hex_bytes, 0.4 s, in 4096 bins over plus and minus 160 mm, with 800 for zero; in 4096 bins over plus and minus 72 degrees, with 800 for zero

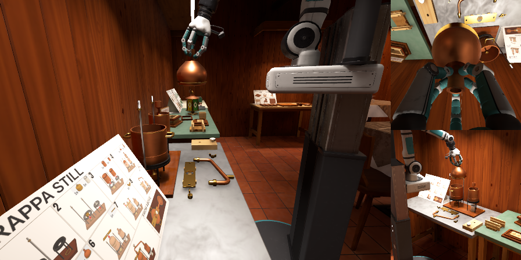R -15 -123 871, -36 93 11, -81 -25 -54, 28, tips 0 -22 146, 21 -7 146, 13 17 146, -13 18 146, -19 -7 146. Base. Camera 425, 0 26 96, 100 2 0

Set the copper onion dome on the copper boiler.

B3AAB3A347C685D79CEA98008107F180A7F480B800800800800800800800800800800800800
